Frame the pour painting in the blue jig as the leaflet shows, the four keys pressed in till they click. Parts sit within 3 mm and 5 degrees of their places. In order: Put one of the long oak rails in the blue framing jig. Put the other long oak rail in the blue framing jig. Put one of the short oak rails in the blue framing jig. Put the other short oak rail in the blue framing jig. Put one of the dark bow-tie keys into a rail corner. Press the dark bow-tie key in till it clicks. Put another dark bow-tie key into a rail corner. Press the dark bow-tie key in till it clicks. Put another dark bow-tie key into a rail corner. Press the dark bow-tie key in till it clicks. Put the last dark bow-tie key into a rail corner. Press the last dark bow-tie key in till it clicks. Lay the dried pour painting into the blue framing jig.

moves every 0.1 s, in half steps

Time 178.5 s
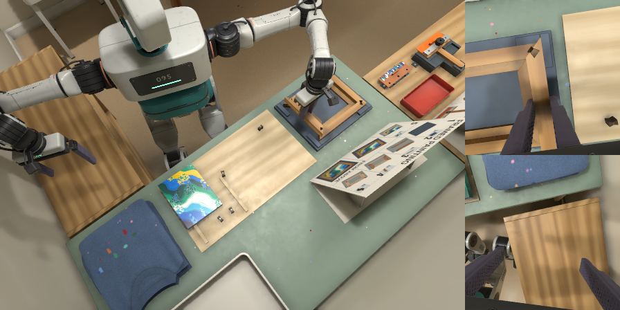C568 R359706328500600500404500473128e303672366 L559736384500600500420500440025e562682458

L497540501
L500530500e501506503
L500522500500500500500e502506501
L502518501e502502501
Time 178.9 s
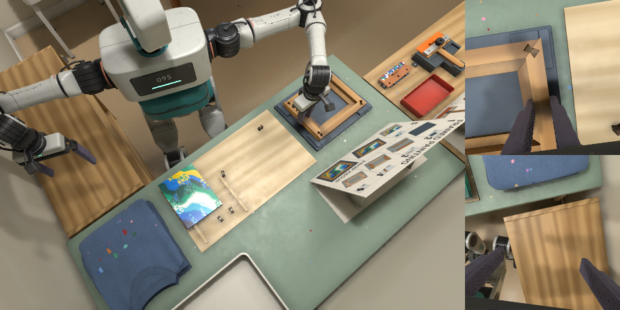C568 R359706328500600500404500473128e303673366 L559743384500600500420500440025e561683459

L502516501e501500503
L502516501e501500503
L500514500e500500500
L498514499e501502498
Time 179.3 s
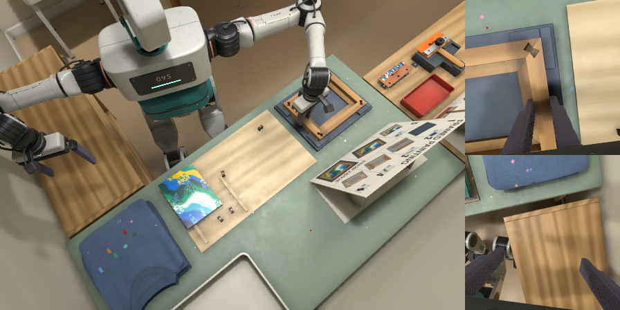C568 R359706329500600500404500473128e303672366 L559746384501600500420500441025e561683460

L498510499
hold
hold
L498506499502500501509
L497502501
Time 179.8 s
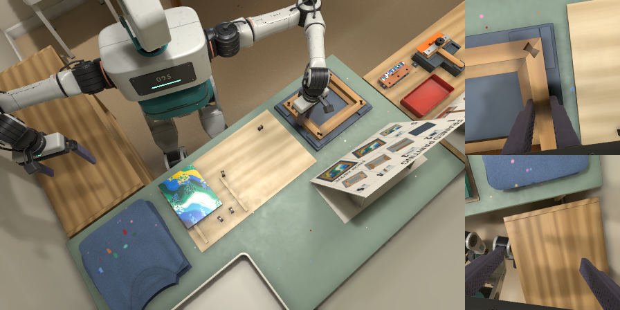C568 R359706329500600500404500473128e303672366 L559746385501600500420500441025e561683460

L497504501
L497506501
L497508501
L497508501
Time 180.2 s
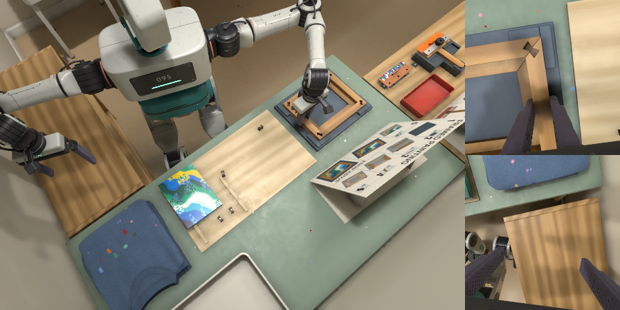C568 R359706328500600500404500473128e303672366 L559747385500600501420501441026e561683460

L497506501
L497504501
hold
hold
L500500500500500500500
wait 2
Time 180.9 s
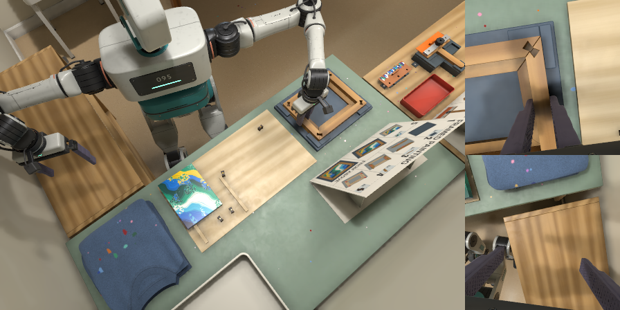C568 R359706328500600500404500473128e303672366 L559748385501600500420501440026e561683460

hold
L500500500500500500510
hold
hold
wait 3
